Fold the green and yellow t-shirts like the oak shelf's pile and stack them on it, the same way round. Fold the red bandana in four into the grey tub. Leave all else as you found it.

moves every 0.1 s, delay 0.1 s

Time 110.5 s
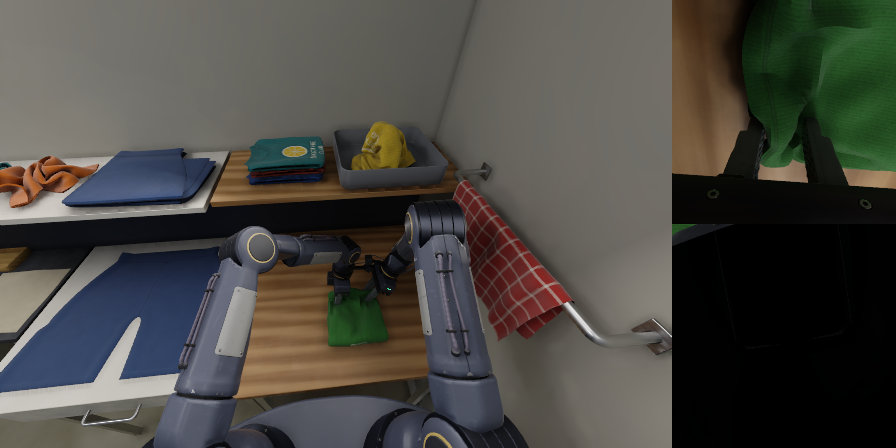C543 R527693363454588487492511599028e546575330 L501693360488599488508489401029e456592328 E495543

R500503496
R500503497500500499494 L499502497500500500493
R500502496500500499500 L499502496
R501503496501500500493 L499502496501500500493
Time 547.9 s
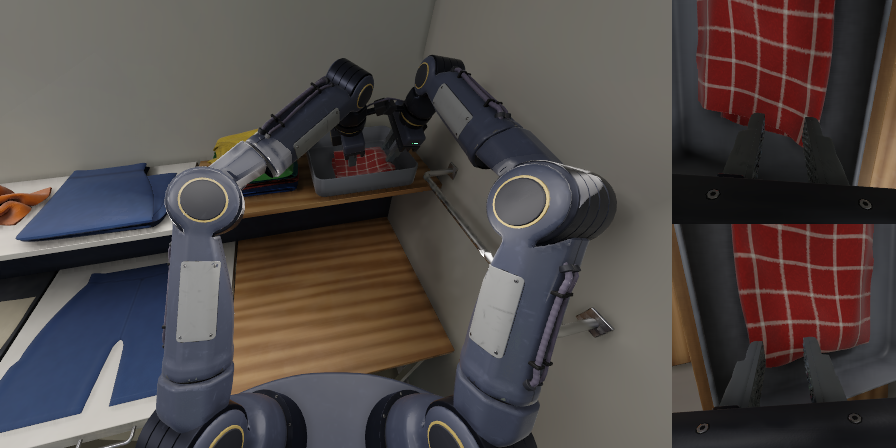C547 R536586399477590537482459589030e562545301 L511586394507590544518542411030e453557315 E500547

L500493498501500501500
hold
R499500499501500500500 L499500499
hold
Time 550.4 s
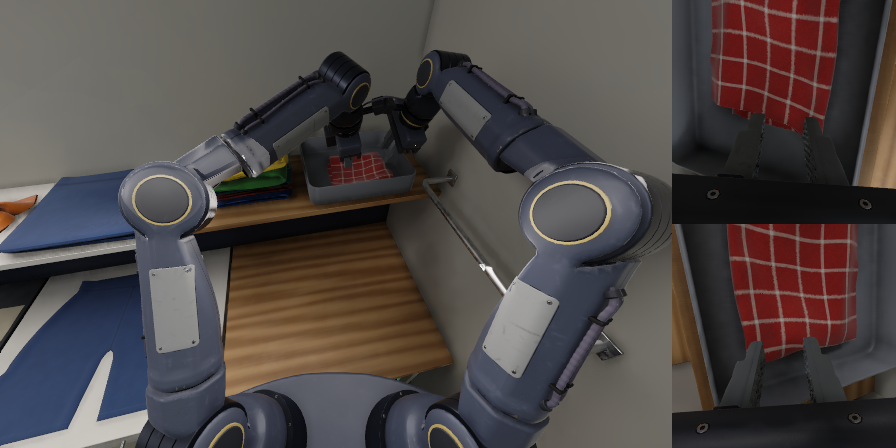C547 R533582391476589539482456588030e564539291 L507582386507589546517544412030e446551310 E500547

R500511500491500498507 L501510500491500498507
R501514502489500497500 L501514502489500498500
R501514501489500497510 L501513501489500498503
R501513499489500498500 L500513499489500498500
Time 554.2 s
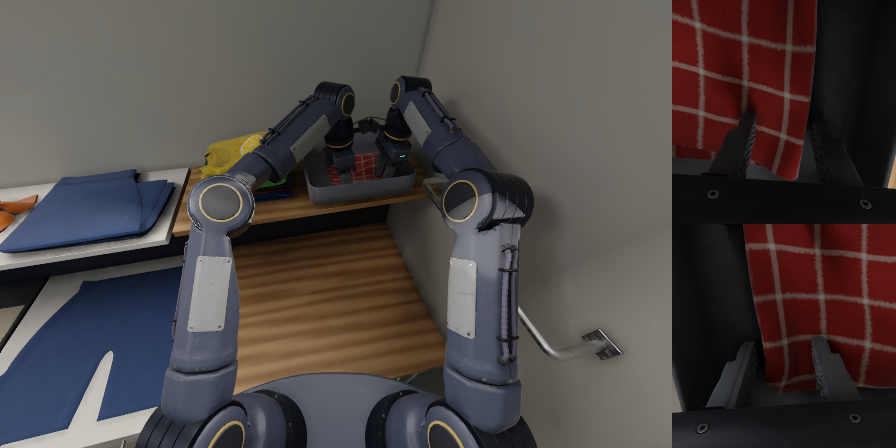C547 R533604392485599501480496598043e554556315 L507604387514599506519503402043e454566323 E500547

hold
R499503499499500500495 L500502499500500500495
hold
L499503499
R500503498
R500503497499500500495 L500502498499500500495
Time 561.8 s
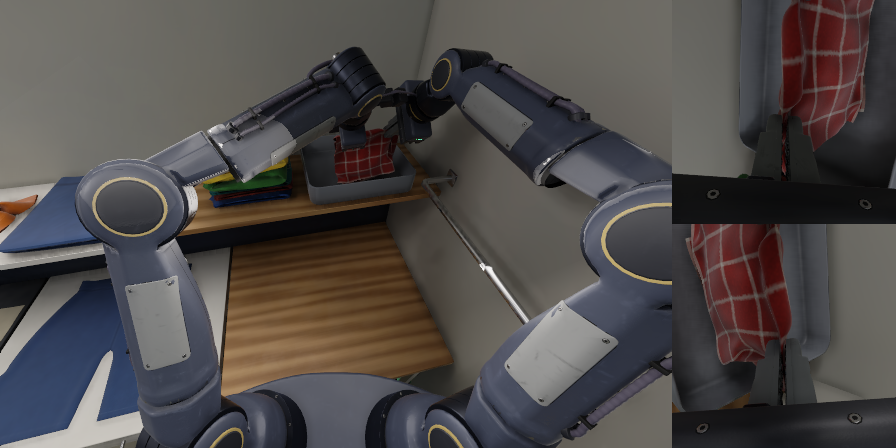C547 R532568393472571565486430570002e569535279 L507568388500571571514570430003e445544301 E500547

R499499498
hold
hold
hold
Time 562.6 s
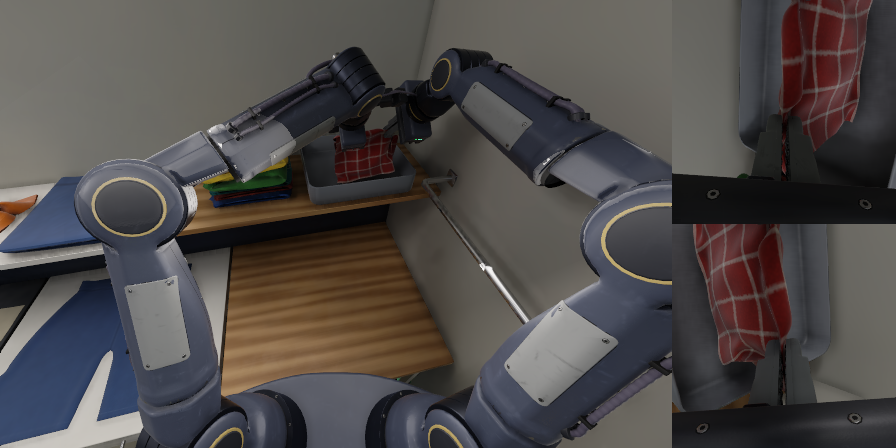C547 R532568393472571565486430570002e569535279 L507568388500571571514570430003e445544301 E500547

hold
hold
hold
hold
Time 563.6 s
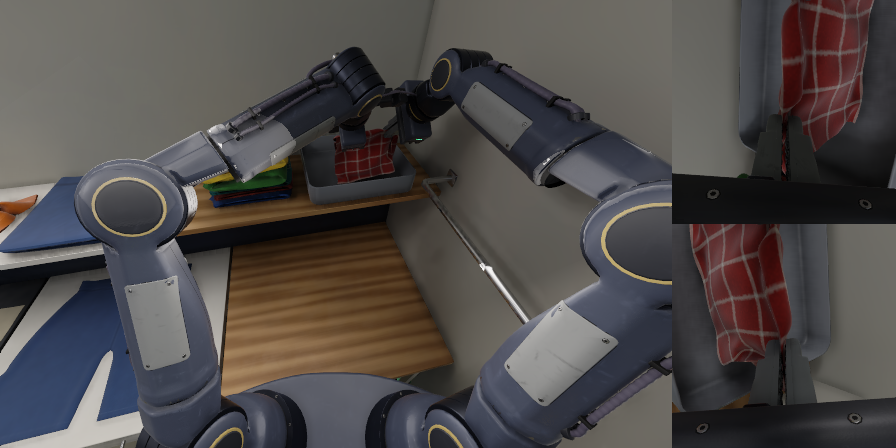C547 R532568393472571565486430570002e569535279 L507568388500571571514570430003e445544301 E500547

R500501496489500498500 L500499496489501497500
R500501496489501498500 L499499495489501497500
R499501495489501497500 L500498495489500498500
R500501495489500497500 L500498495489500498500
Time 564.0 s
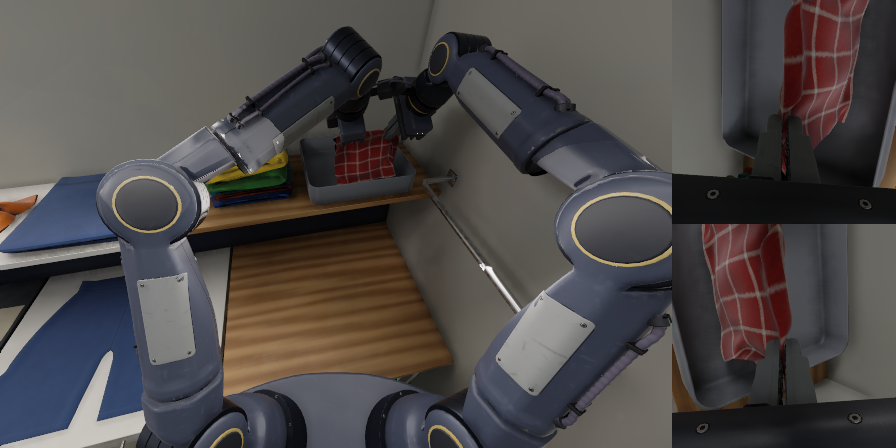C547 R532569392474580554485441579002e566536285 L507568387503580560516559420003e448546304 E500547

R500500495489500498500 L501499495489500498500
R500501496489500498500 L500499495489500498500
R500501495490500498500 L500499495490500498500
R500501495490500498500 L500498496490500498500
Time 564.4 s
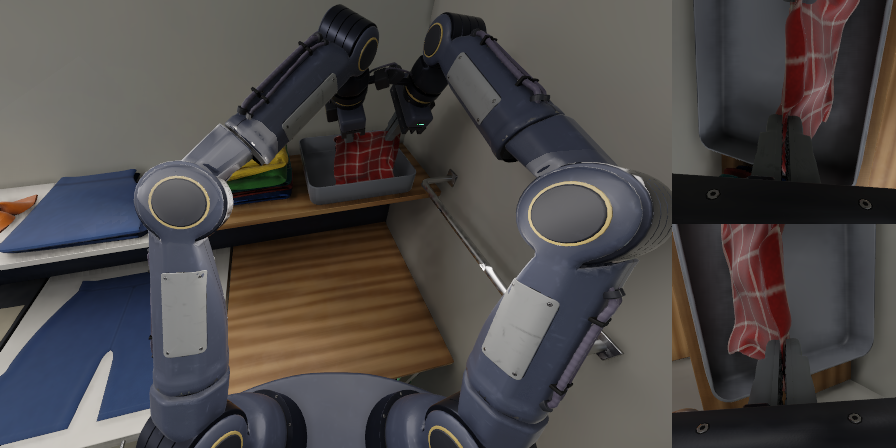C547 R532570390477588542483453587002e562540292 L508568385505588548517546413003e454549308 E500547

hold
R500500498497500499500 L500499498498500499500
hold
hold
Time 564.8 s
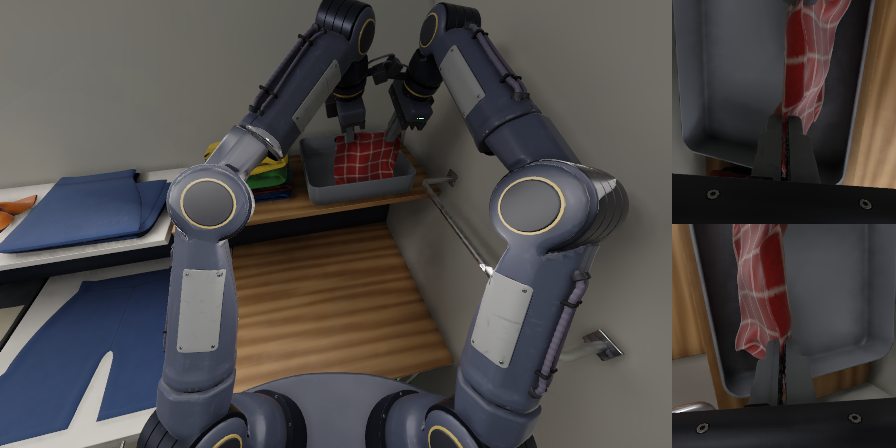C547 R532570389479592532482464592002e559542297 L508568384508592537518536408003e460552310 E500547

R499500499
L499500499
hold
hold
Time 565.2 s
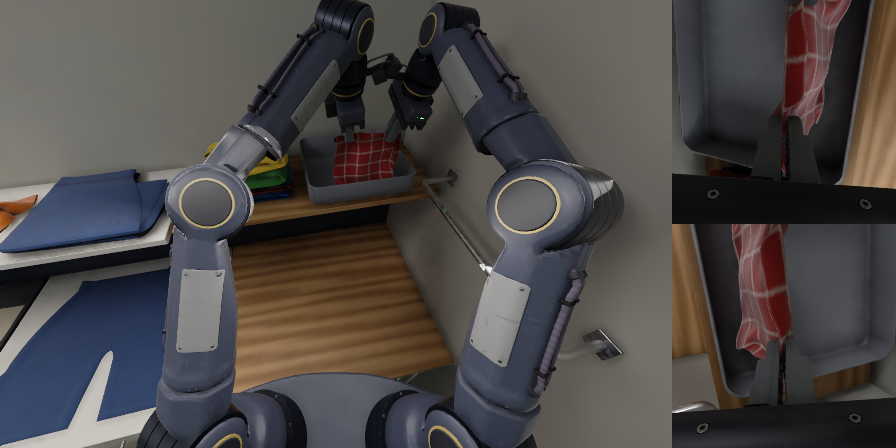C547 R532570389479593532482465592002e559543298 L508568384508592537518536408003e459552310 E500547

hold
hold
hold
hold
R498500504502500500500 L498501503501500500500
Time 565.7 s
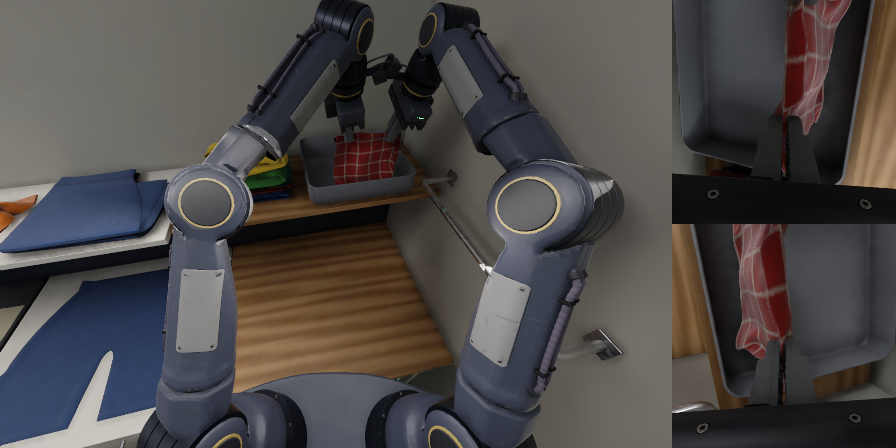C547 R532570389479592532482464592002e559542298 L508568384508592538518536408003e459552310 E500547

R497502509503500501500 L497502509503500501500
R497504512503500501500 L496504512503500501500
R497504512503500501500 L497504511503500501500
R497504511504500500500 L497504511504500501500
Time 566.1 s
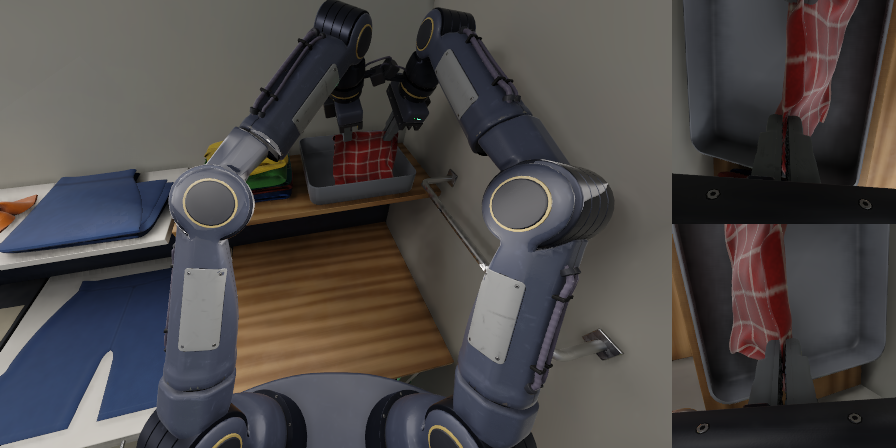C547 R532571393478591535482461590002e558543299 L507569388507591540518539410003e460553311 E500547

R497504510504500500500 L497504510504500501500
R497504510504500501500 L496504511504500500500
R497504511505500501500 L496504511504500500500
R497504511505499501500 L497504511505499501500
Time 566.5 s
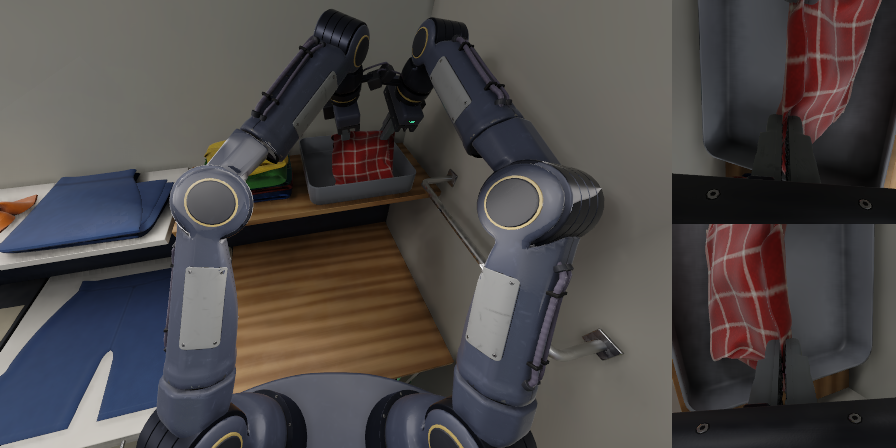C547 R531573398477589540483456588002e558545301 L506571393506589545517544412003e459553312 E500547

R497504510505499501500 L497504510505500501500
R497505510505500501500 L498505509505500501500
R497505510505501501500 L497505510505500501500
R497505510505500501500 L497505510505500501500
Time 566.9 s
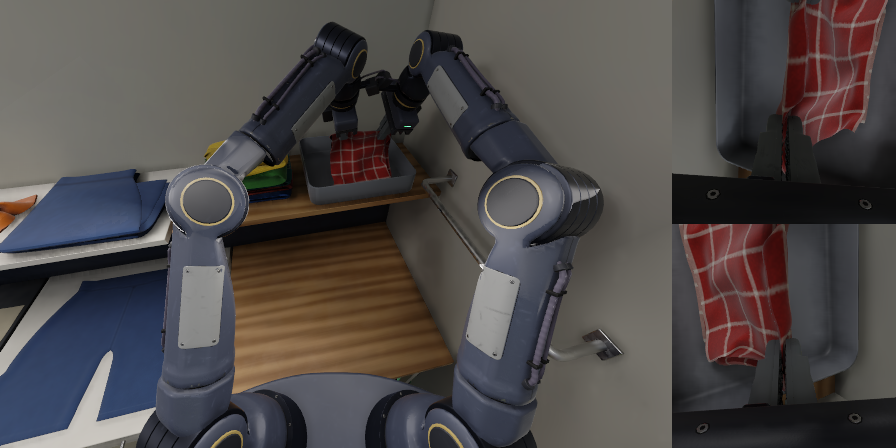C547 R529576403476585546483450585002e559545302 L505573398504586551517550415003e457554312 E500547

R497506510505500501500 L496506510505500501500
R497508510 L497508510
R497508510502500500500 L497509510502500500500
R497510511502500500500 L497511511502500500500
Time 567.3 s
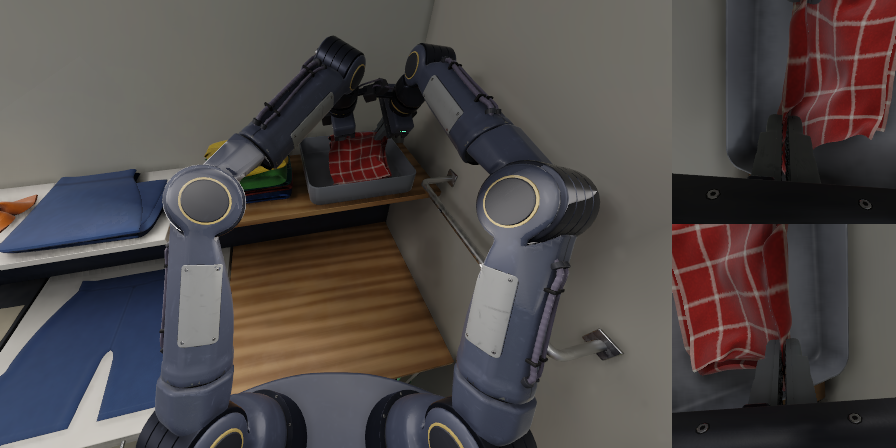C547 R529579408475583550483445582002e559546303 L504576403504583556516555418003e455554313 E500547

R497511511 L497512511
R497511510501500500500 L497512510501500500500
R498511510502500501500 L497513509501500500500e497510509
R498512508 L497513508502500500500
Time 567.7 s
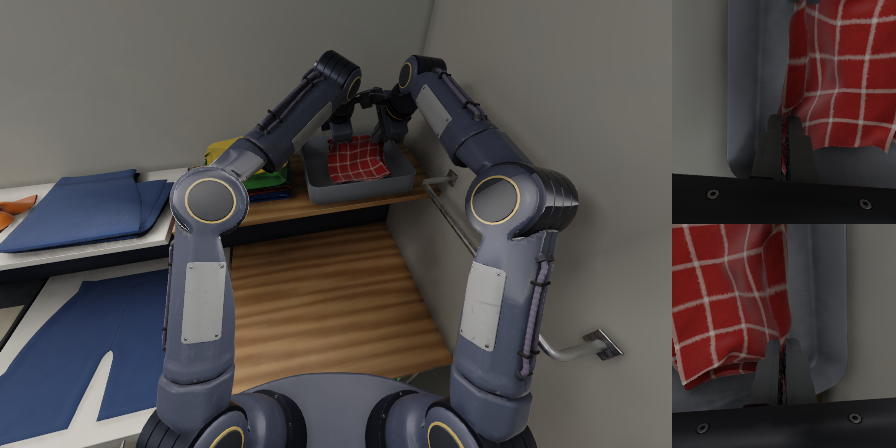C547 R527584413475582552483444581002e558549306 L503582408503582557516556419003e455557315 E500547

R498511506 L498513506
R498509505 L498511504
R499508504 L498510504499500500500
R499508503 L499509504
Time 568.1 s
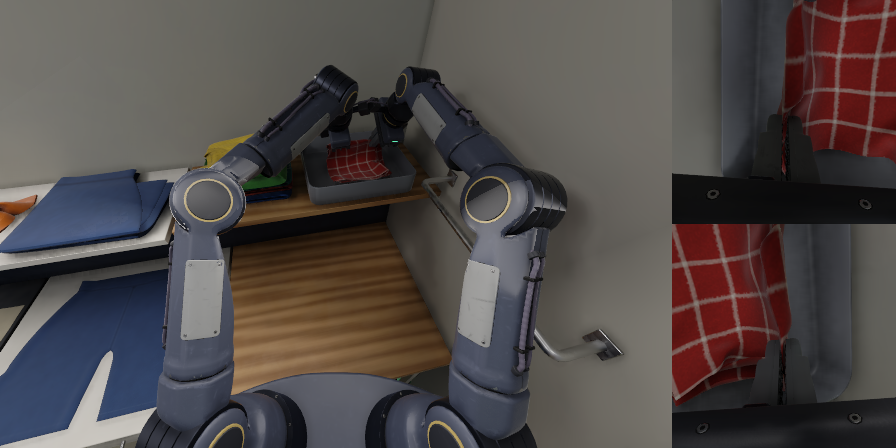C547 R527588416474581552484443580002e558551309 L502587411503581558516557420003e453559317 E500547

R499508503499500499500 L500509503499500500500
R499508502 L499509502499500500500
R498508502499500500500 L498508502
R499507501499500500500 L499508501499500500500
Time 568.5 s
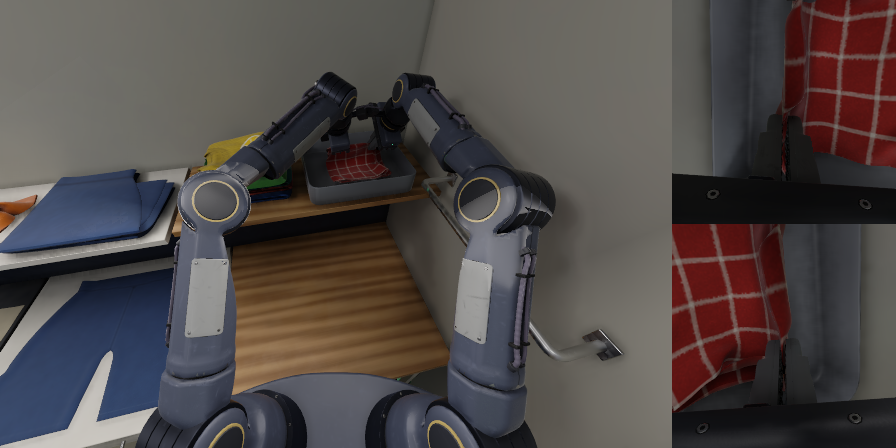C547 R527592418475582552483444581002e557553311 L502591413503582557516556419003e453561319 E500547

R500505500 L500507500
R500503499499500500500 L499505499499500500500
hold
hold
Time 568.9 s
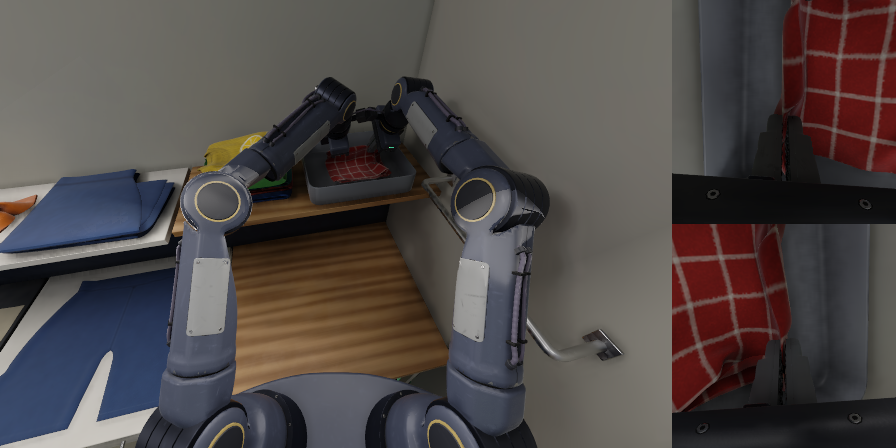C547 R526594419475583550483445582002e556554312 L502594413503583556516555418003e453562320 E500547

hold
R499503503501500500500 L499502503501500500500
R499506507502500500500 L499506507502500500500
R499507508502500500500 L499508509503500500500
R499505507503500500500 L498507507503500500500
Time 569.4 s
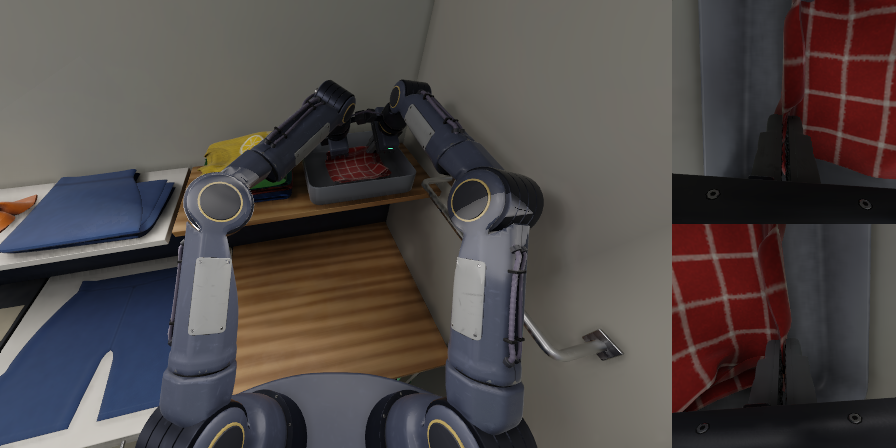C547 R526596421475582551483444581002e556555313 L502596416503582557516556419003e454563320 E500547

R498503505503500500500 L499504505
R498502503502500500510 L499502503502500500505
R499500502502500501505 L500500502502500500500
R500499501501500501509 L499499501502500500509
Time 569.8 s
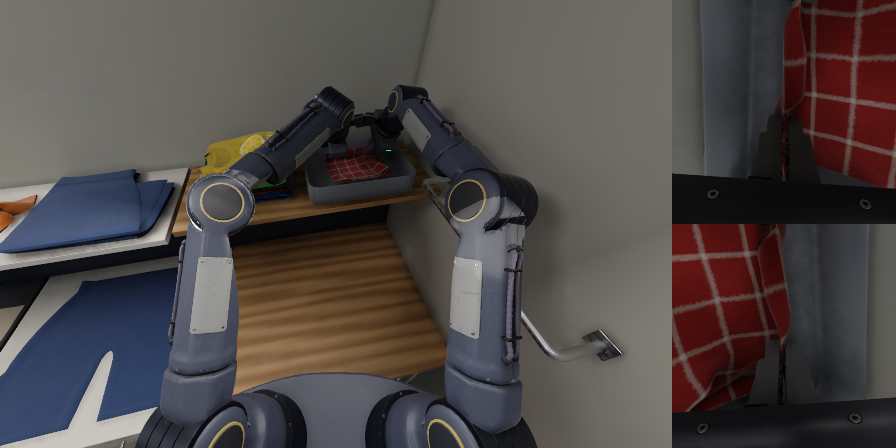C547 R526598423474580554483442580002e556557314 L501598418503580560516558420003e453564321 E500547

R500497500501500500500 L499498500
R499497499501500500514 L499497499501500500515
R499497499 L499497499
R499497499501500500513 L500496499501500500506
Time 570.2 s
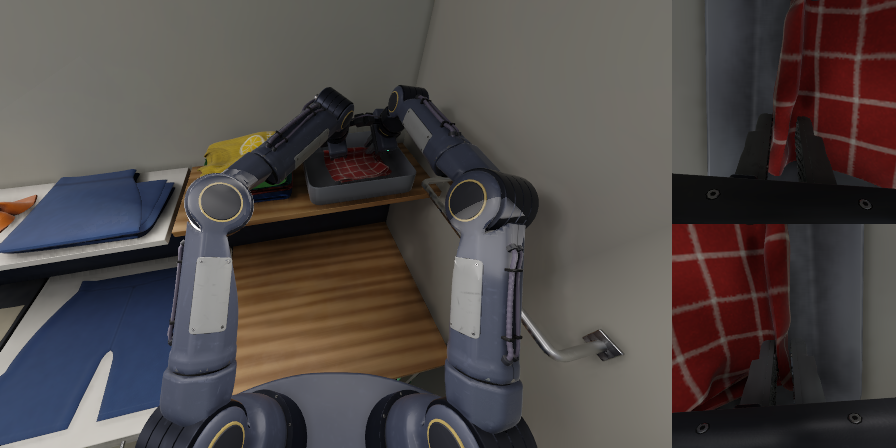C547 R526597424474579555484440579017e556557314 L501597419503579561516560421018e453564321 E500547

R499497500 L500497500
R499497500501500500500 L499497500
R499498502502500501500 L499498502502500501500
R499498504504500501500 L499498504504500501500
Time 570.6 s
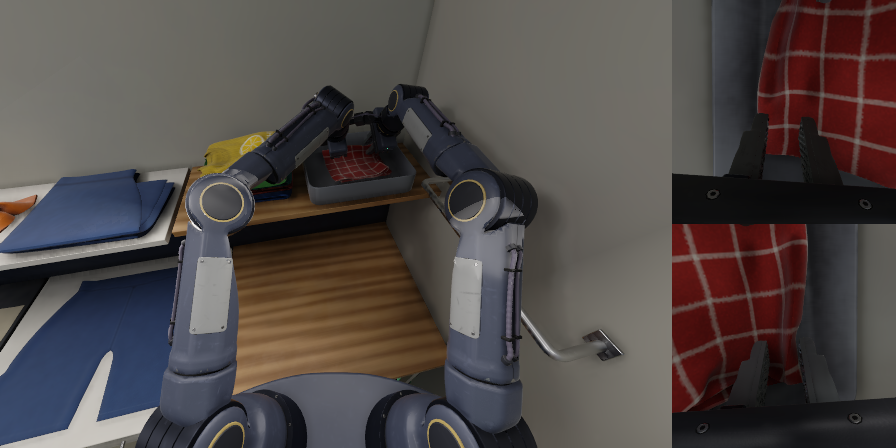C547 R525596424474579556484440578023e556557314 L501596419503579561516560422024e453564321 E500547

R498498507505500501500 L498499507505500501500
R498498508505500501500 L497499508505500501500
R497499507505500501500 L497499507505500501500
R498497505505500501500 L499497505505500501500
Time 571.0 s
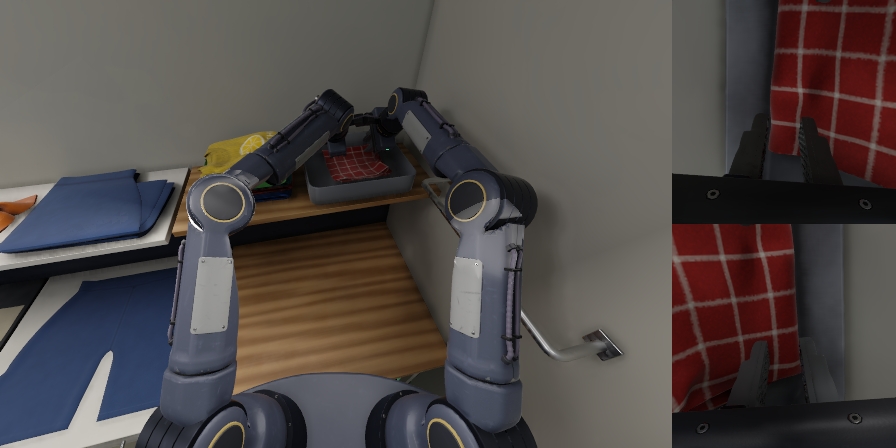C547 R525596428473575561485434574023e556557315 L500596423502575567515566426024e453564321 E500547

R499492501505500501500 L499491501505500501500
R501485498505500501503 L500485498505500501503
R501479494505500501500 L500479494505500501500
R500476492504500501500 L501476492505500501500
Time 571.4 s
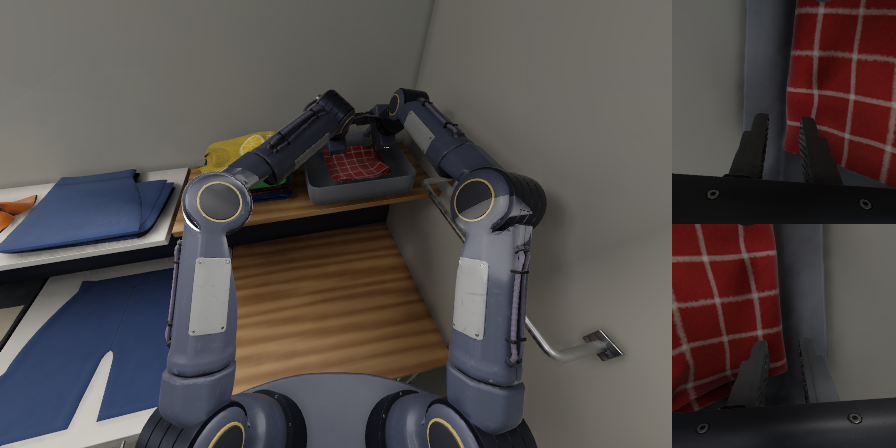C547 R525593429472570565486430570023e557556313 L500593424501570571514570430024e453563320 E500547

R501476488503500500500 L501475489
R503477484502500500500 L502477484
R504478477 L504479476501500500500
R506479470501500500503 L506479470501500500503e491485486
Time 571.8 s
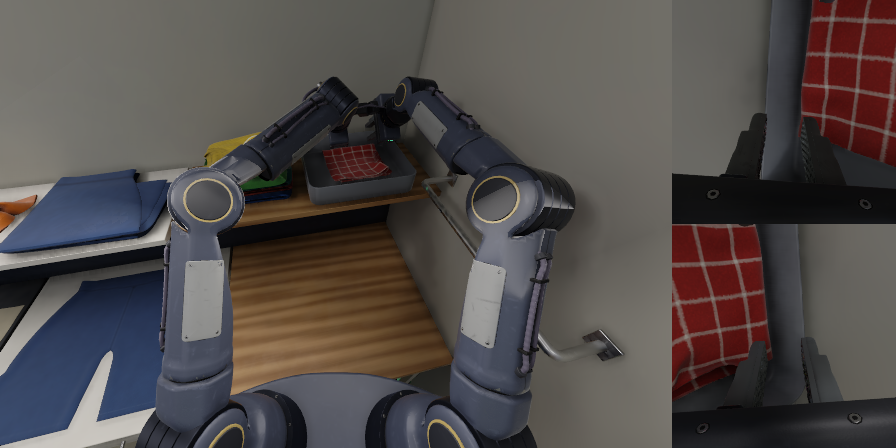C547 R526583424471567568486426566026e559550308 L501583419500567574514573433027e452558316 E500547

R507479463 L506479464501500500500e489483484
R507481462 L506481463
R504487474 L504487474
R501496490500500500500 L502496489
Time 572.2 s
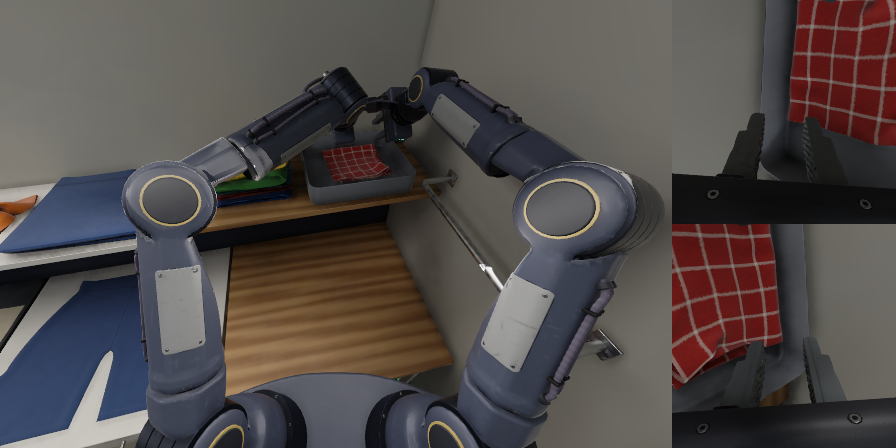C547 R528575410471566569486426565029e564541295 L504575405500566575514574435030e448550309 E500547

hold
hold
R500498498
hold
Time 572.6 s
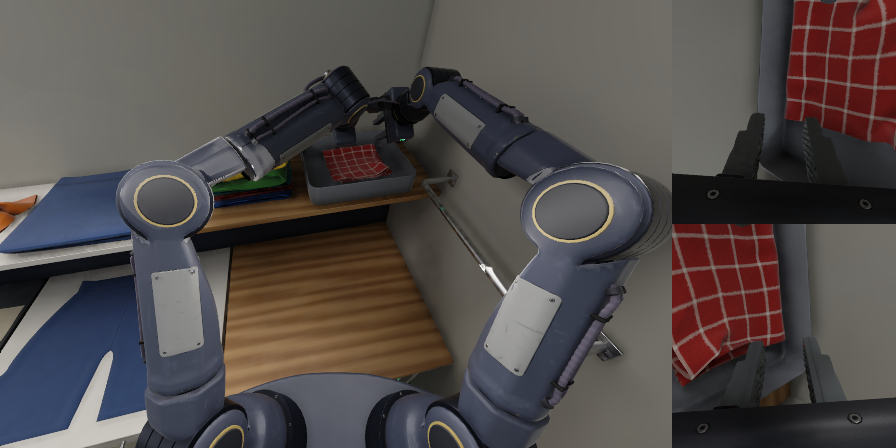C547 R529575409471566569486426566029e565540292 L504575404500566575514574434030e447549307 E500547

R500498497 L500498498
R500498497 L500498498
hold
hold
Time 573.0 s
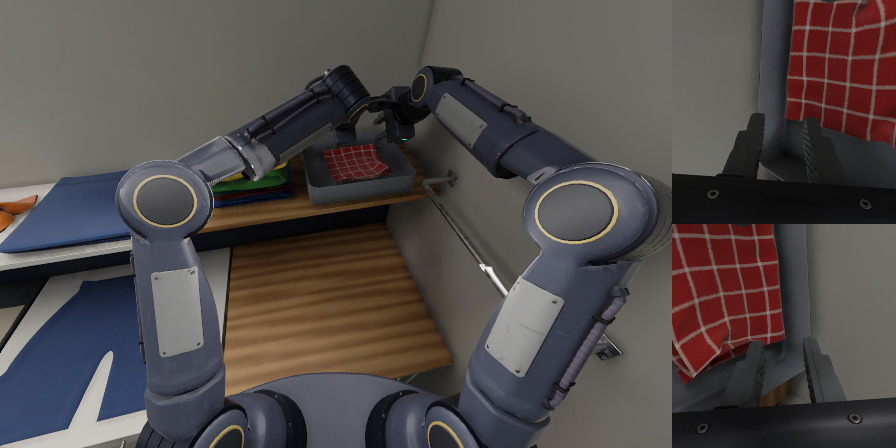C547 R529575409471566569486426566029e565540292 L504574404500566575514574434030e447549307 E500547

R499499499
hold
R499497496500500500505 L499497495500500500505
R498491483 L497489483
R496484470500500500510 L496479470501500500509
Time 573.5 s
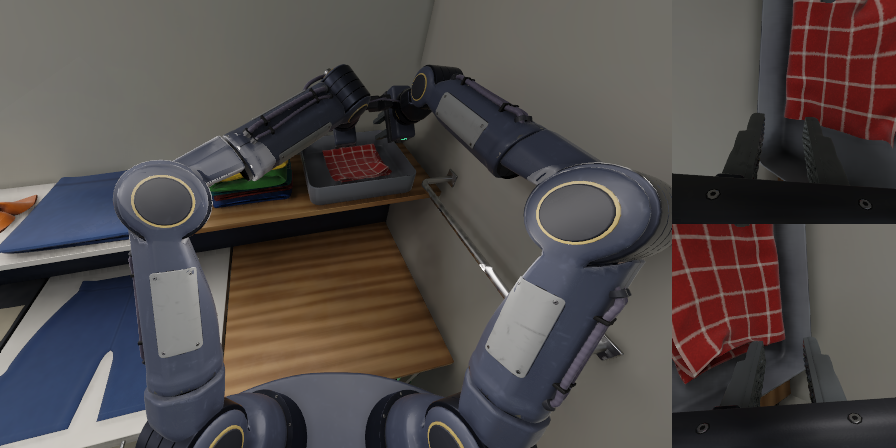C547 R529574408471566569486426566029e565540292 L504574404500566575514574434030e447549307 E500547

R494479464 L493475463
R493480464500500501515 L492476463500500500505
R493484467 L490480467
R493486468500500500504 L489482467500500501505
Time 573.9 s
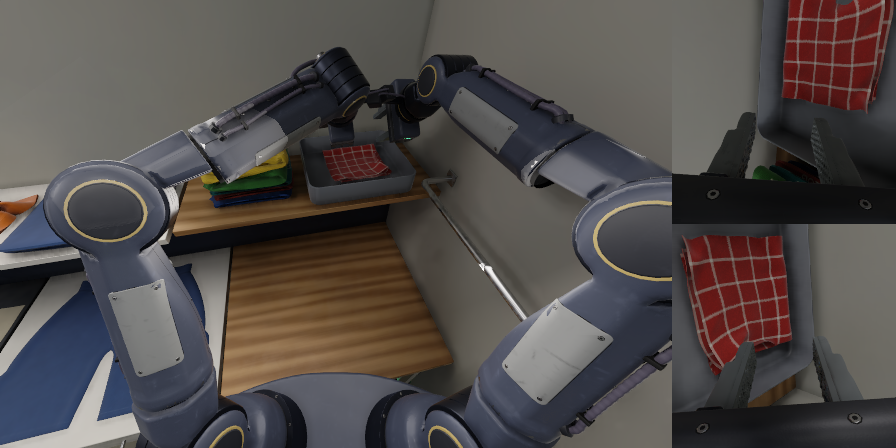C547 R526566394471566569487426565044e568535281 L501564389500566575514575435044e442542298 E500547

R492487468 L488486467
R491488468500500500505 L486488467500500500504
R490490469499501499500 L485491468499501499500
R489492471499502499504 L483494470499501499505
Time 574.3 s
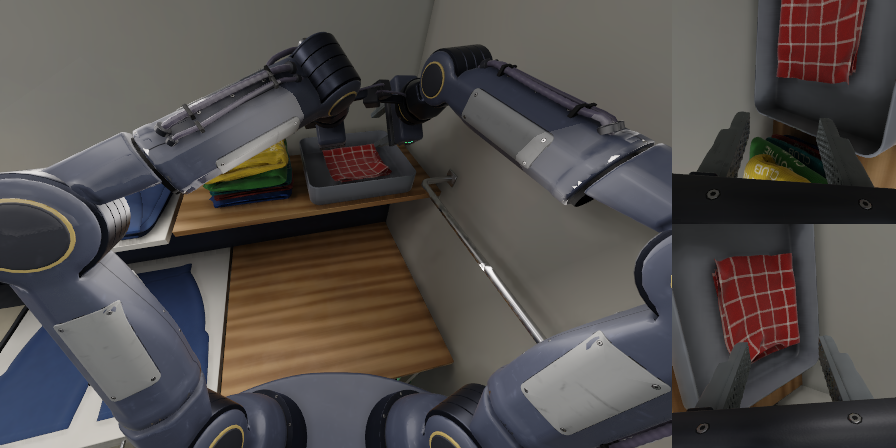C547 R523561382471566569487425565053e571533270 L496559376500566576513575435053e435537288 E500547

R488494471499502498500 L481497470499501499500
R488494471499502498505 L480497469499501499504
R487494472500502498500 L478497470499502499500
R486495473500502497504 L477497471499502498505
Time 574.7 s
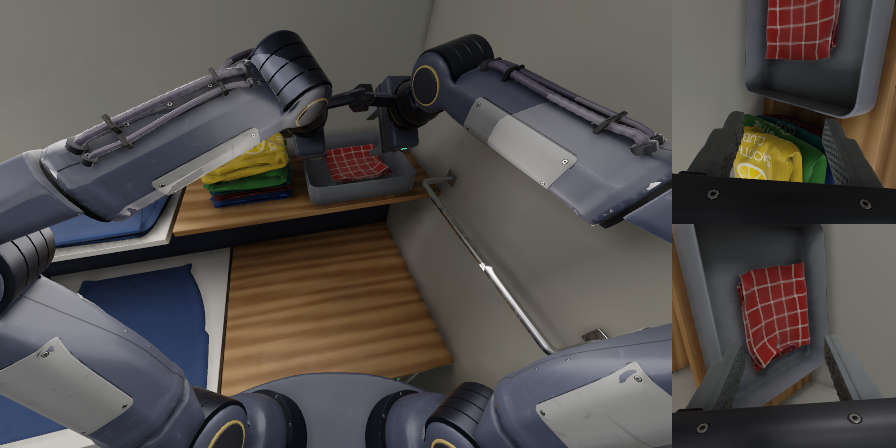C547 R518559370475567569487427567062e572532263 L489557364503566575513574434062e427534275 E500547

R486495473499502497500 L475497471
R485495474499502498505 L473497471499501499504
R485496474499502498500 L471498471499501498500
R484496475499502498504 L470498472499501498505
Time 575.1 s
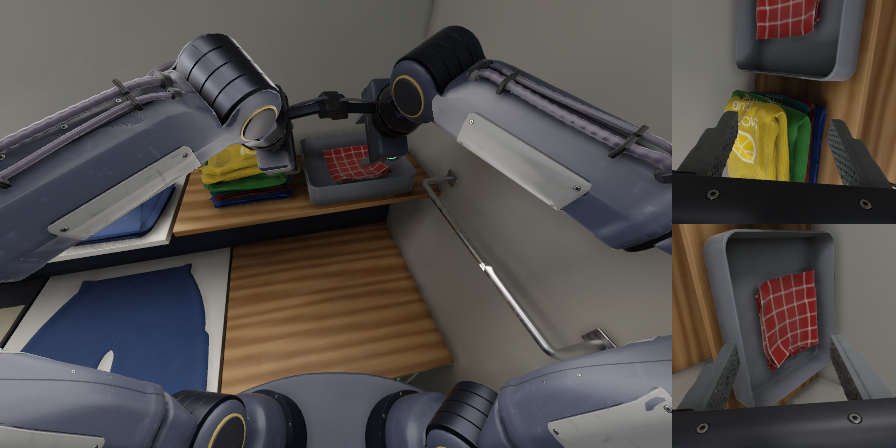C547 R513557360479569570487427568071e573532260 L478557352506567574513573433071e421533257 E500547

R483497475499502498500 L468498473499501499500
R482498476499502498504 L467498473499502499504
R482498477499502497500 L466499474499502498500e504509454
R483499480500502498500 L468499477
